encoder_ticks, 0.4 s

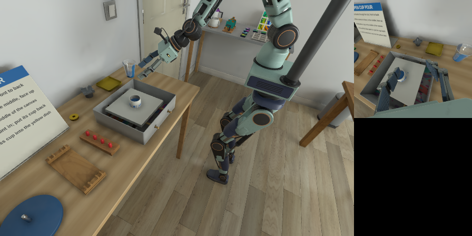R joints -23 34 22 114 -131 22 -52, 546 395 209, 64 37 -67, 54 -84 5, 84. Torso joints 408. Base. Camera 107 1002 641, 26 -66 -70, -89 -44 9
1791,2440,2303,3341,558,2304,1452,84,408,0,0,2048

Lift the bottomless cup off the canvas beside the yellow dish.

1797,2478,2358,3332,500,2267,1451,84,408,0,0,2048
